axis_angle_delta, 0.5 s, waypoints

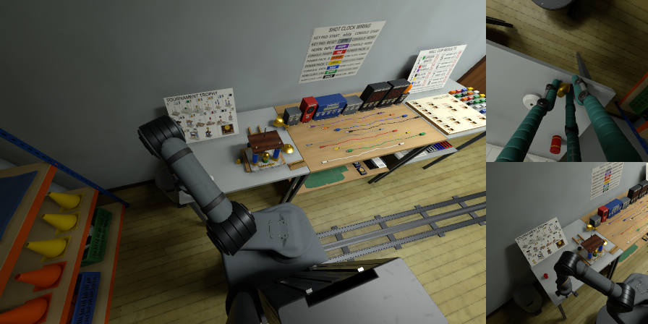R 411 272 781, 9 -4 -100, -88 47 -9, 32. Base. Head -17 56. Camera 8 148 1613, 53 -16 -83, -29 -96 0

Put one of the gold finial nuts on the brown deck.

position: 0.4 -1.2 7.1; rotation: -0.63 0.00 0.78 5.5; gripper: 2.9
base: 0.0 0.0 0.0
